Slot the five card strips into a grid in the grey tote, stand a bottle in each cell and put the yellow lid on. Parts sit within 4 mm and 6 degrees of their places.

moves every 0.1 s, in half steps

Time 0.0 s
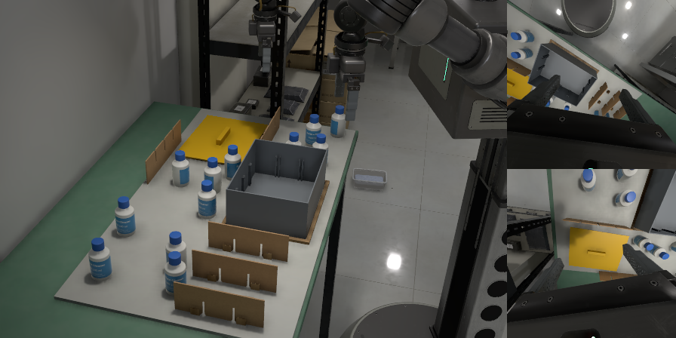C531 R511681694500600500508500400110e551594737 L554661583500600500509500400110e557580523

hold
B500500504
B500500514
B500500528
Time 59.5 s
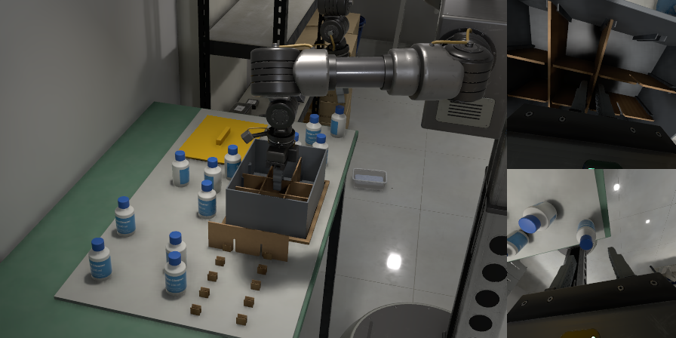C531 R573714708520598494529500596060e586619760 L521731609500600500526500597017e514630558

hold
hold
hold
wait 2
L500484500
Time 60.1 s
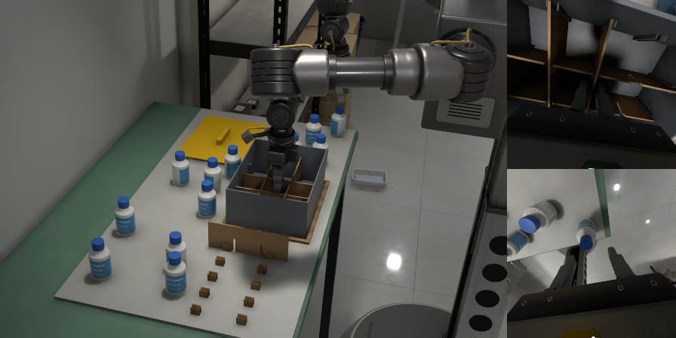C531 R573714708520598494529500596060e586619760 L521731609500600500526500597017e514630558

L500464500
L498434496
L496414486500500500523
L489404463
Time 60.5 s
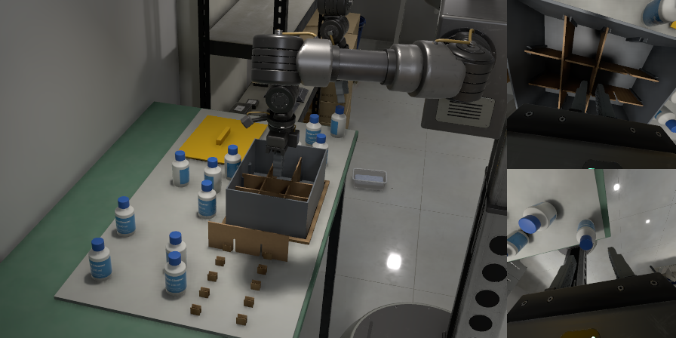C531 R573714708520598494529500596060e586619760 L521718608499600500526500597017e515622555

L478412438
L468436412e524450408
L462458399e529466399
L459478388e534484395
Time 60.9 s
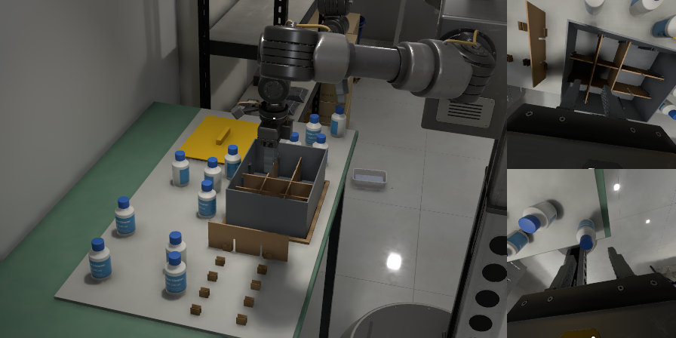C531 R573714708520598494529500596060e586619760 L514706590499600501526500597040e519612538

L459492388e537498399
L459502388e538506408
L459510388e539512414
L462522396e534518430
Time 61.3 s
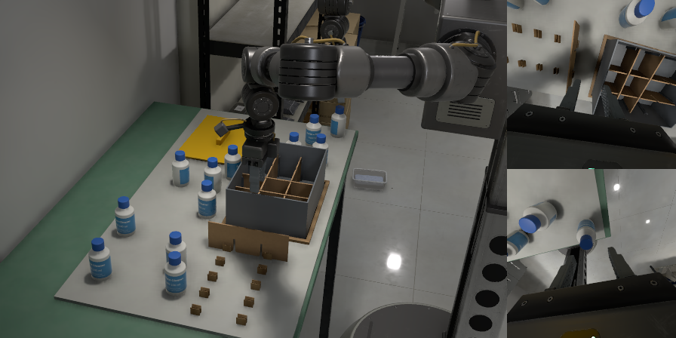C531 R573713708520598494529500596060e586619760 L507706571500600500526500597040e527613519

L468532409
L478538438
L489536468
L494522490
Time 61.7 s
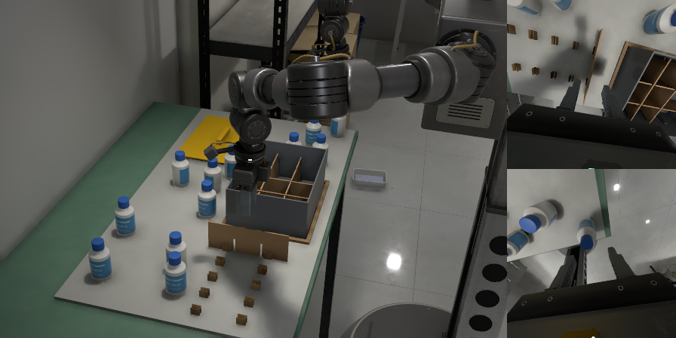C531 R573713708520598494529500596060e586619760 L502714557500600500526500597040e531617510

L498508499
L500500500500500500500
hold
hold
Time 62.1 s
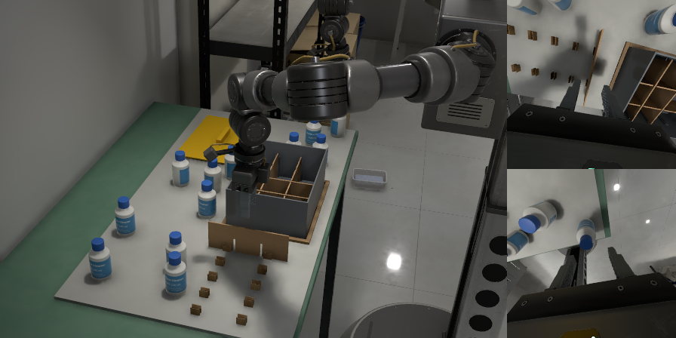C531 R573714708520598494529500596060e586619760 L502714557500600500526500597040e530618510

L500512500500500500485
L500526500
L502548501
L502560501500502500500
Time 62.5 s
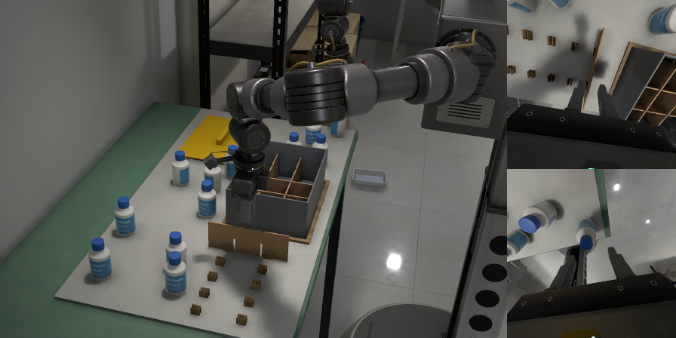C531 R573714708520598494529500596060e586619760 L502720557500600500526500597025e530621511

L501564498
L500554500
L500538500
L502524501
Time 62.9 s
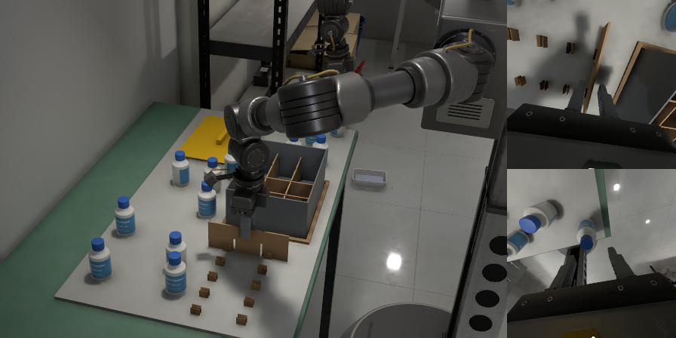C531 R573714708520598494529500596060e586619760 L502730557500600500527500596025e528627513

L500514500
L500510500500500500475
hold
L500504500
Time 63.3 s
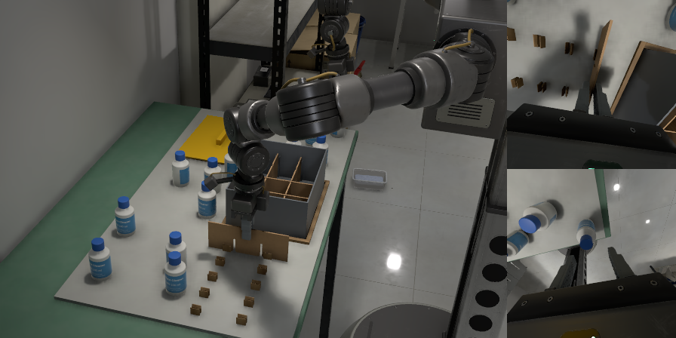C531 R573714708520598494529500596060e586619760 L502732557500600500527500596009e528629513

hold
hold
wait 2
L500488500e501488498
L500472500e503476495
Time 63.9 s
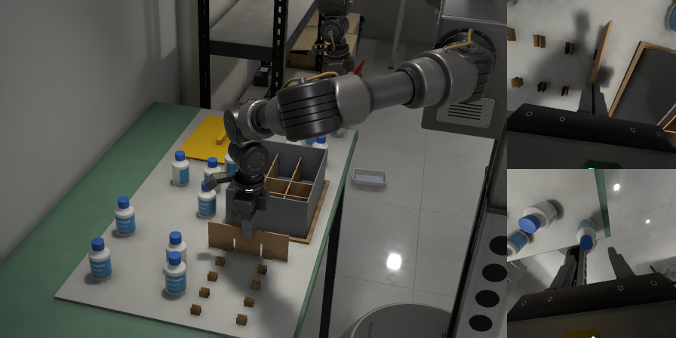C531 R573714708520598494529500596060e586619760 L502731557500600500527500596002e528628513

L500446500
L502428504
L507410516
L512400530
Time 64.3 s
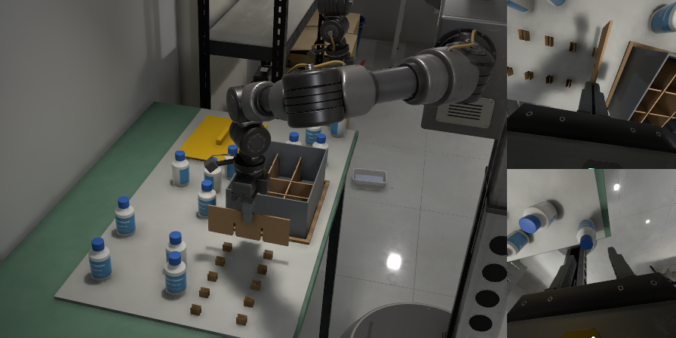C531 R573714708520598494529500596060e586619760 L502721557500600500527500596002e529620511

L518404552
L525414573e486446540
L530438590e475452562
L534454604e470460575
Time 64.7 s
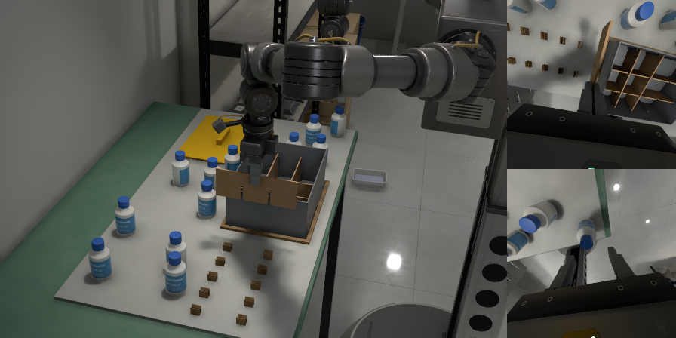C531 R573713708520598494529500596060e586619760 L506703569500600500527500596002e527610518

L535474609500498500500e466476585
L536484612e466486596
L537496610e469490600
L539500611
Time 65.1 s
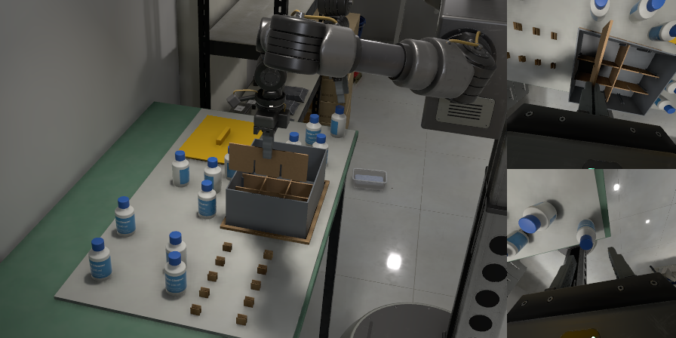C531 R573714708520598494529500596060e586619760 L513698590500600500526500597002e521606537

L541502612
L539504611
L536508605
L532512595
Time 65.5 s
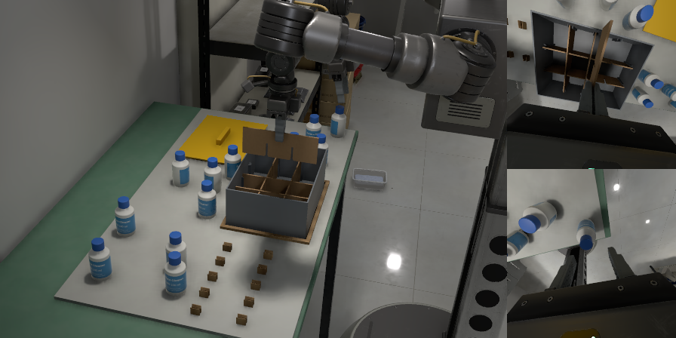C531 R573714708520598494529500596060e586619760 L522698615500600500526500597002e517607559

L524514570
L516516544e501506549
L508512518
hold
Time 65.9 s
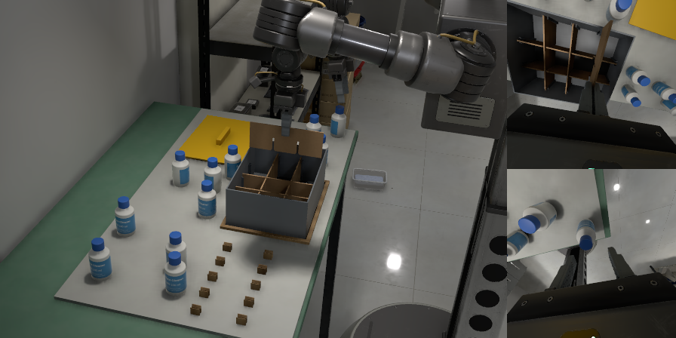C531 R573714708520598494529500596060e586619760 L525701625500600500526500597002e517608570

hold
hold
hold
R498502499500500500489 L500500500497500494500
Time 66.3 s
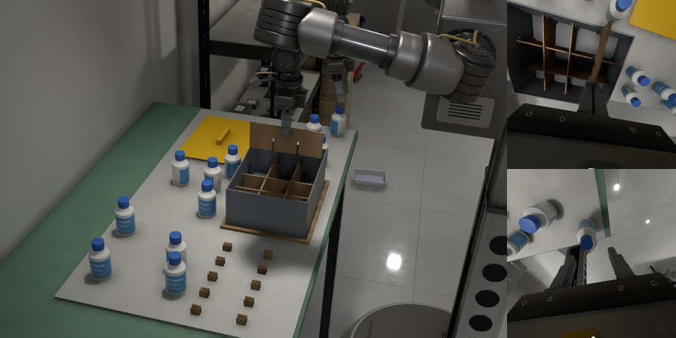C531 R573713708520598494529500596060e586619760 L525701625500600500526500597002e517608570

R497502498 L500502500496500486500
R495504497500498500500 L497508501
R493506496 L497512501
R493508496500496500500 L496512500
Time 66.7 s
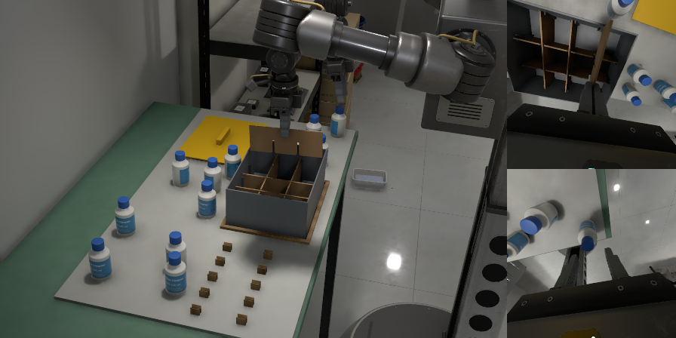C531 R572714708520598494528500596049e585620760 L525703625506600499526500597002e517610570

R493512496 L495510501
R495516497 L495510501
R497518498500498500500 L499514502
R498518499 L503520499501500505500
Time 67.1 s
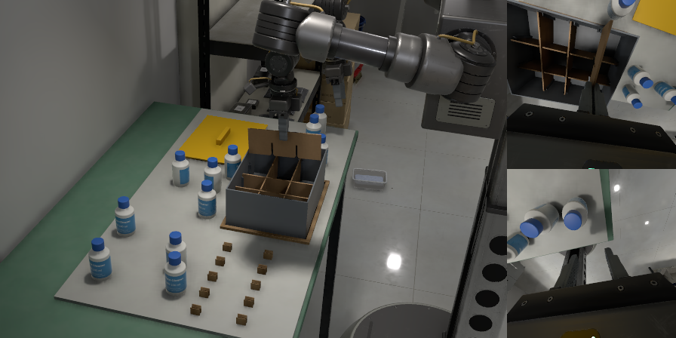C531 R571717707520598495526500596049e583622758 L524705625506600499526500597002e516612571

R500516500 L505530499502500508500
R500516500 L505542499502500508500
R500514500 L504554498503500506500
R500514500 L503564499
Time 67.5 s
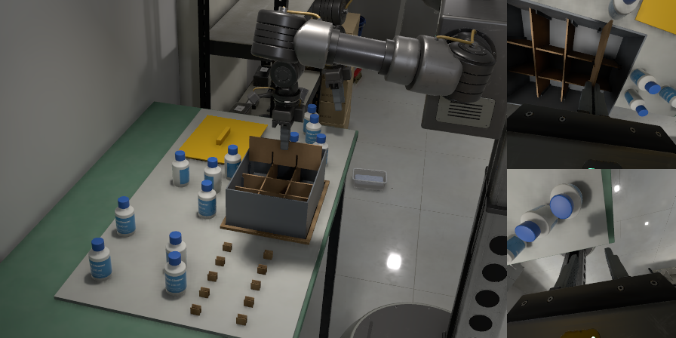C531 R571720707520598495526500597049e583624758 L525713625501600500526500597002e515617571

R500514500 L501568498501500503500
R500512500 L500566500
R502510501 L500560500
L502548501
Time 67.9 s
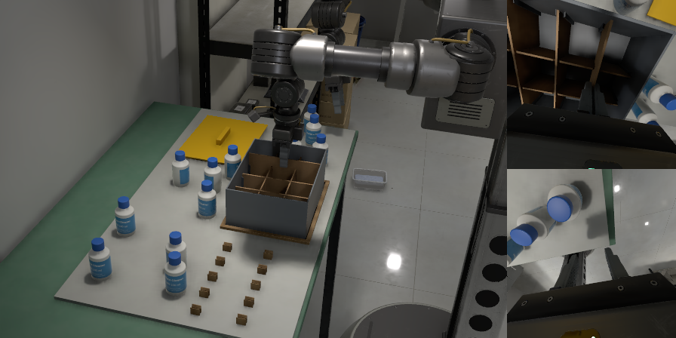C531 R571723707520598495526500597049e582626758 L525726625500600500526500597002e515627573

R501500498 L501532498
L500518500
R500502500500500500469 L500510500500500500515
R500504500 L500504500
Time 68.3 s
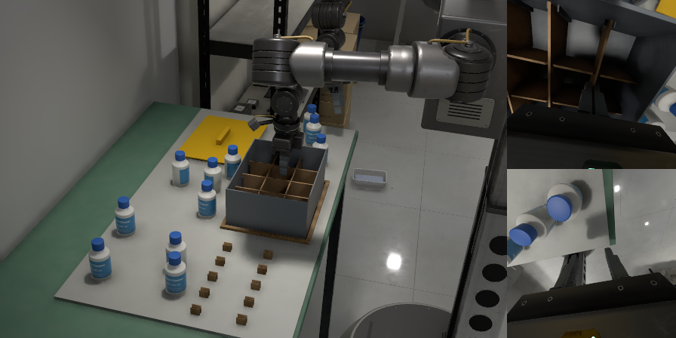C531 R571723707520598495526500597049e582626758 L525731625500600500526500597004e515631574

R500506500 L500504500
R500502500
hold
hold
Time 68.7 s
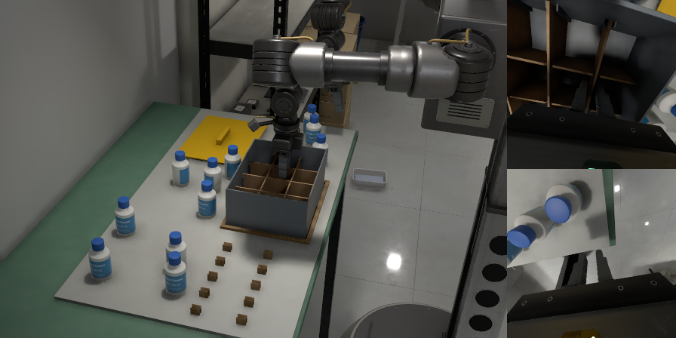C531 R571724707520598495526500597018e582627758 L525731625500600500526500597017e515631574

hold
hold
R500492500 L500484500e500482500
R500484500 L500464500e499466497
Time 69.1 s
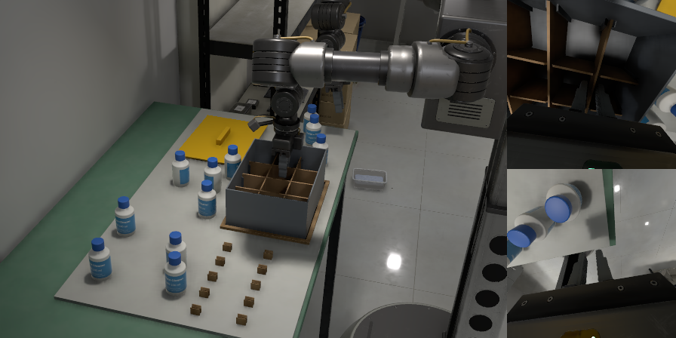C531 R571723707520598495526500597018e582627758 L525731625500600500526500597017e515631574

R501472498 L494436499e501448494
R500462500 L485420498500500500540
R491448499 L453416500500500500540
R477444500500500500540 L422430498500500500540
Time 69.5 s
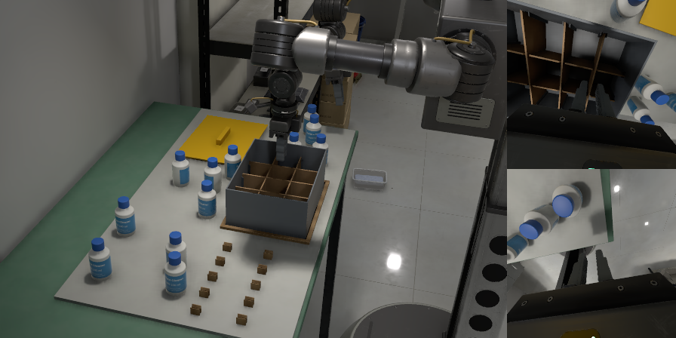C531 R571716707520598495526500597018e583622758 L522717625500600500526500597019e515620571

R455456501500500500540 L396454499500500500540
R438474503500500500540e482472480 L385476497
R427490501500500500533 L381494497
R429500502 L381500497500500500500
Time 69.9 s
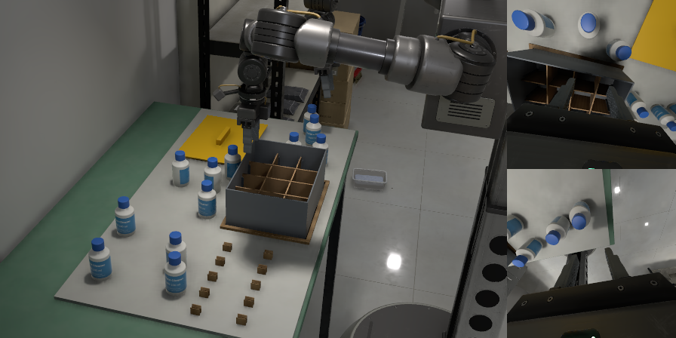C531 R562710708520598494526500597049e580616755 L503710625500600500526500597059e516615571

R441510502 L388508497
R455514501 L401510499
R474516501 L427516501
R487516502 L455520501
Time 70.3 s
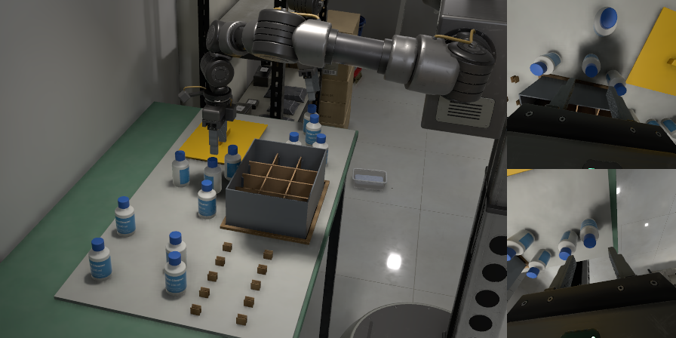C531 R550712708520598494526500597060e576618750 L480712624501600500526499597059e516619580

L479516499
R500504500
hold
hold
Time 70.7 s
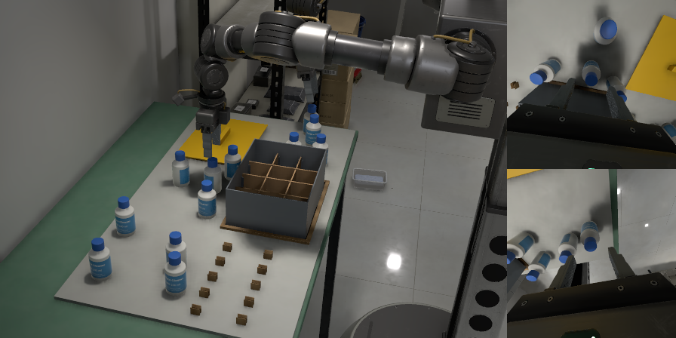C531 R550714708520598495526500597060e575619750 L478714624500600500526500597059e517621582

L500500500
R500506500500500500488
R500516500
R500528500
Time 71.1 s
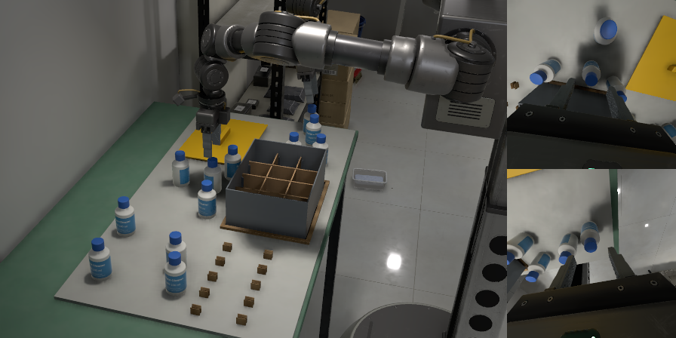C531 R550715708520598495526500597054e575620750 L478714625500600500526500597059e517621582

R500538500
R498538499
R500530500
R500518500
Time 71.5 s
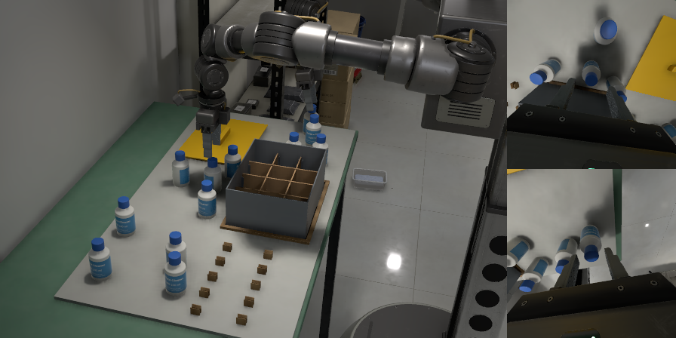C531 R550722708520598495526500597048e574624749 L478714625500600500526500597059e517621582

R500512500
R501506498500500500469
R500504500
R500502500
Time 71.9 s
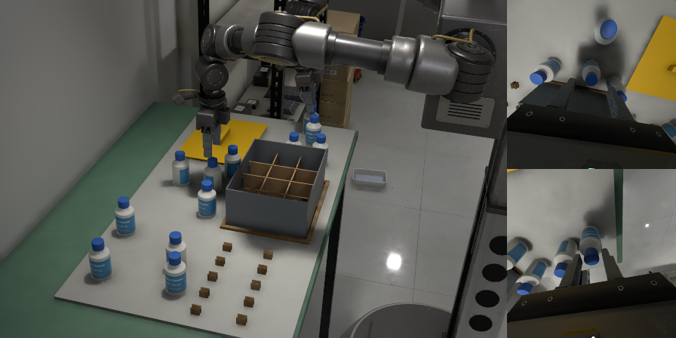C531 R550723708520598495526500597037e574626749 L478714624500600500526500597059e517621582

hold
hold
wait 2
R500486500
R500470500
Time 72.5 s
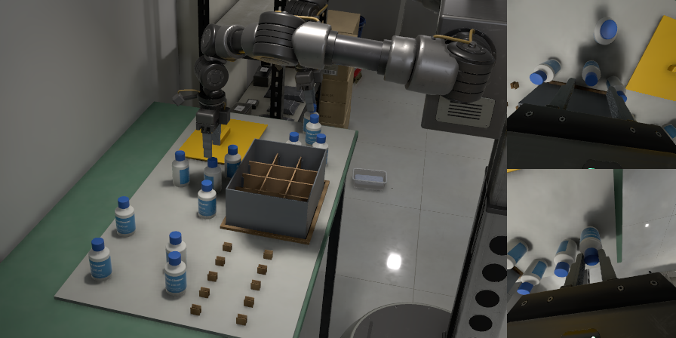C531 R550722708520598495526500597026e574625749 L478714625500600500526500597059e517621582

R499444497
R500426493e508446502
R500404481e507420492
R498392471e506404482
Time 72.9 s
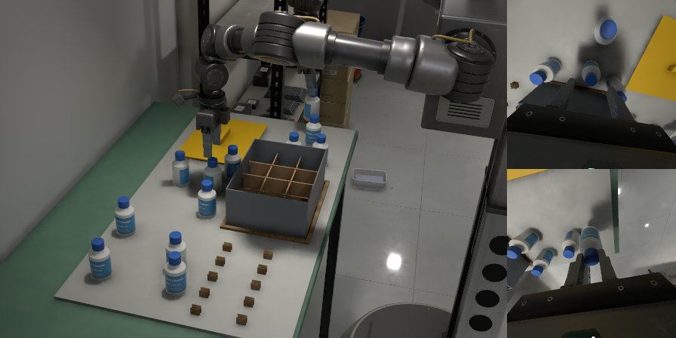C531 R549707706520598494526500597026e575615749 L478714625500600500526500597059e517621582

R498394452e498416471
R495402434500500500500e491416455
R494422415e481426438
R492436403e474440429
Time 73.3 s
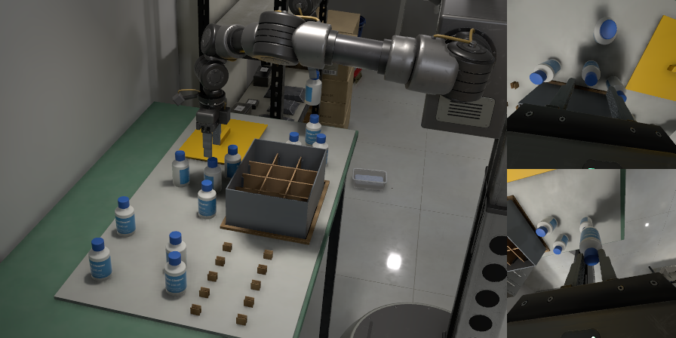C531 R548690695519598495526500597026e574598741 L478714625500600500526500597059e517621582

R494458392e465470426
R492474384e459486420
R491488381e456498414
R491496381e458504410
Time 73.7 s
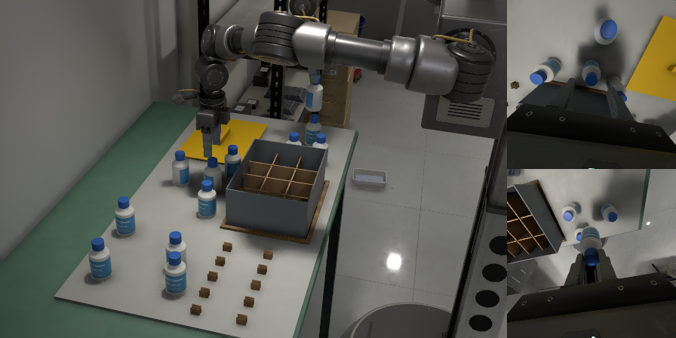C531 R547684670520598495526500597026e566594725 L478714624500600500526500597059e517621582

R490500383e463506406
R491502381
R493506382
R492510384
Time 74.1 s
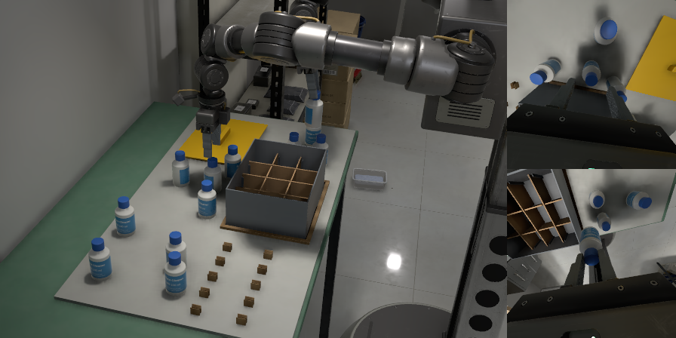C531 R545685646520598495526500597026e559596705 L478714624500600500526500597059e517621582

R491522393
R494530404
R496534435
R498532464
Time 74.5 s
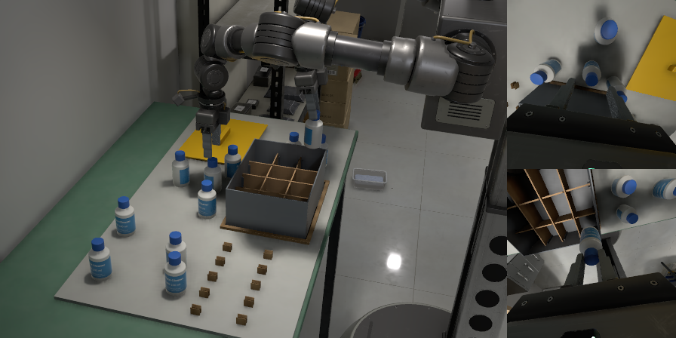C531 R543691629520598495526500597026e555601688 L478714624500600500526500597059e517621582

R499520490
R500508500
hold
R500500500
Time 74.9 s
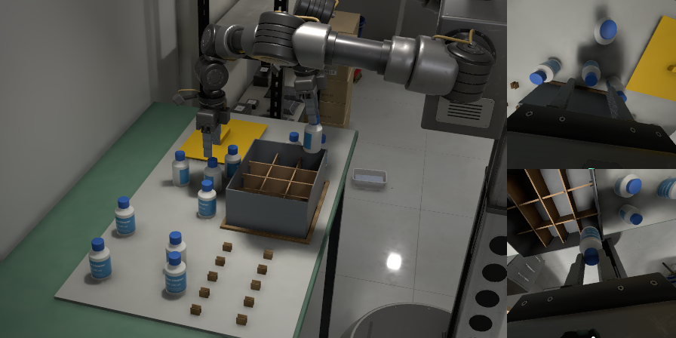C531 R543693629520598494526500597026e554603686 L478714625500600500526500597059e517621582

hold
R501506498 L500502500500500500489
R500518500 L500506500
R500540500 L500514500
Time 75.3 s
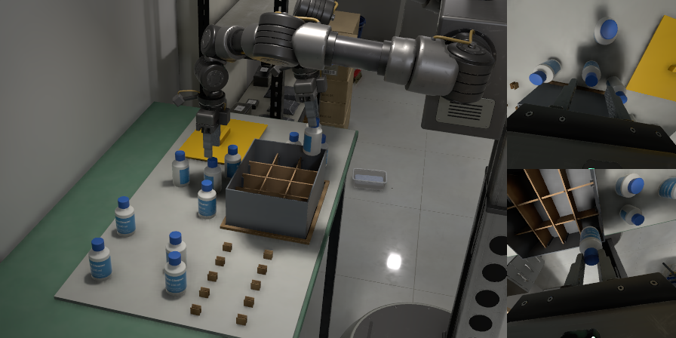C531 R543695628520598495526500597026e554604686 L478715624500600500526500597048e517622582

R500564500 L500522500
R500584500e488554488 L500526500
R500594500 L500526500
R500586500500500500500 L500526500
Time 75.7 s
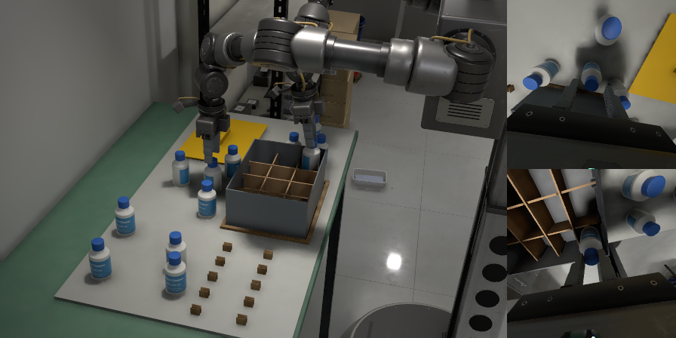C531 R543710628520598495526500597026e552614684 L478719624500600500526500597048e517625582

R502572501 L500526500
R502550501 L500518500
R503532499 L502510501
R500518500 L502504501
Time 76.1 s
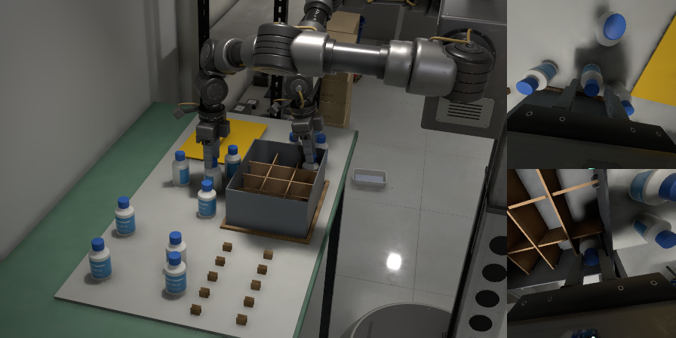C531 R543722628520598495526500597026e551623683 L478723624500600500526500597048e517628583

R500510500 L502504501
R500506500500500500510 L500504500500500500469
R500504500500500500507 L500504500
L500502500
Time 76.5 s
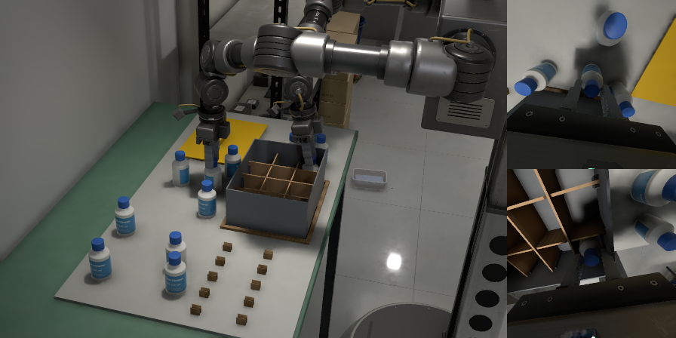C531 R543723629520598495526500597033e551624682 L478724624500600500526500597028e517628583

hold
hold
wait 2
R500484500 L500486500
R501464503 L500470500
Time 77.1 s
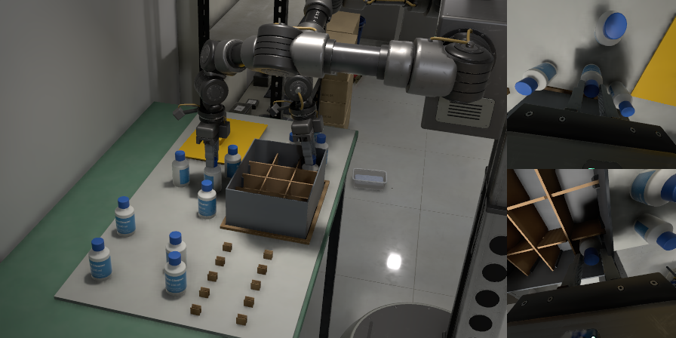C531 R543721629520598495526500597033e551624682 L477723624500600500526500597026e517628583

R504436514 L503446499
R507422532501500503527 L508426498e502444489
R510428566501500505500 L513404494e503426476
R512450598502500508500 L524394486e504420465
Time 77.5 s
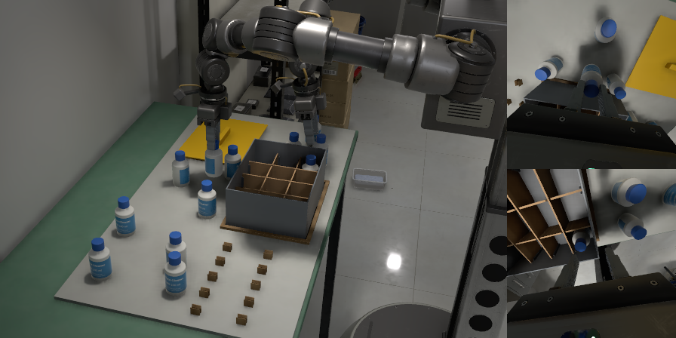C531 R544708637517598495526500597057e552614691 L479708623500600500526500597026e517618580

R513470617504500509500 L543396479e506418446
R512484621504500509500e526466606 L559406470e507426430
R515494620504500509500e530476603 L579432456499498497500e507446418
R514500622504500509500e535482606 L593454445e511452414
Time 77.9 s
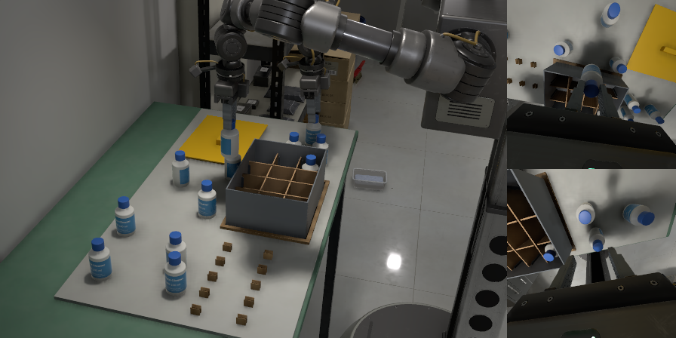C531 R547705661510599497526500597060e557607712 L492691617500600500525500597026e518604567

R513504619503500511500e540490602 L601480443e515458420
R513512619503500511500 L604494443e514472425
R514524615504500509500 L601504446e510490432
R511534599504500509500 L591510452e507500444
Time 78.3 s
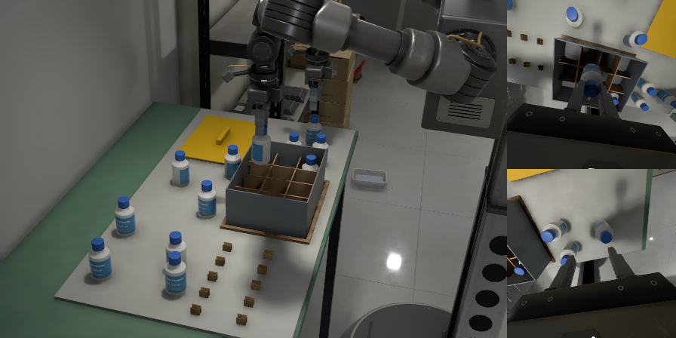C531 R550708684503600499526500597060e565606732 L511690606500600500525500597026e520598551

R507538567 L566518462
R503534534502500504500 L541520478
R500522512 L520516489
hold
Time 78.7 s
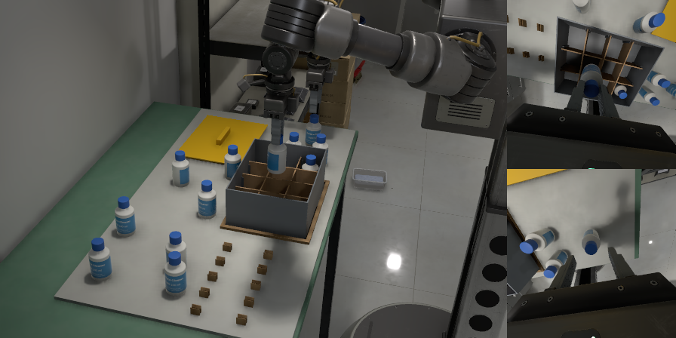C531 R550714691501600500526500597060e568611739 L519693602500600500525500597026e521599546

R500502500
hold
hold
hold
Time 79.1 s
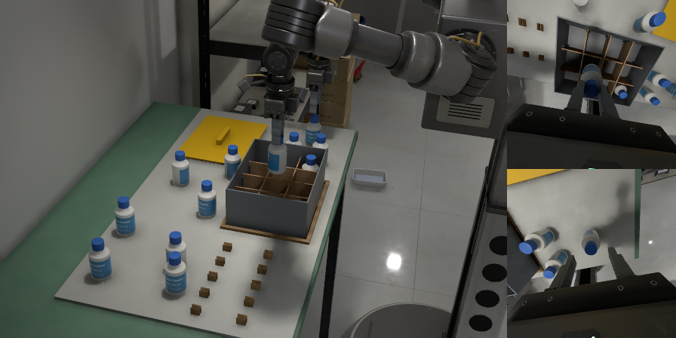C531 R550714691501600500526500596060e568611739 L519693602501600500525500597026e521599546

R498504499499500502488 L498512499
R498510499 L498528499501502503500
R500518500 L500554500
R500522500 L500574500
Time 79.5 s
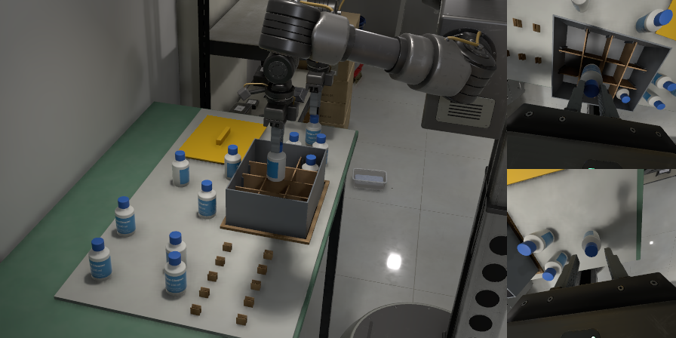C531 R550716691500600500526500596048e568613739 L519698602499600500526500597026e519603546

R500526500 L500590500
R500526500 L500596500e484566516
R500526500 L500584500
R500522500 L500562500
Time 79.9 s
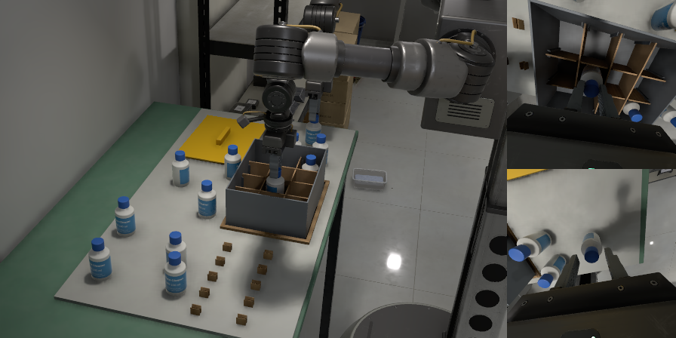C531 R550722691500600500526500597048e567617739 L518718602500600500526500597026e516616549

R503514499 L503538499
R500506500 L503524499
R500504500 L500514500
R500506500500500500469 L500508500500500500510
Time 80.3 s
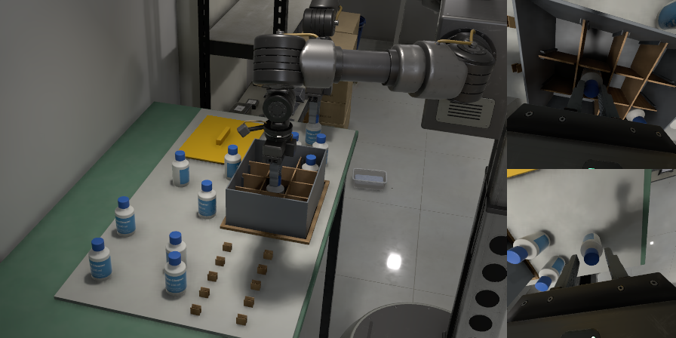C531 R550723691500600500526500596048e566619739 L519723602499600500526500597026e515621550

L500504500500500500506
R500504500
L500502500
hold
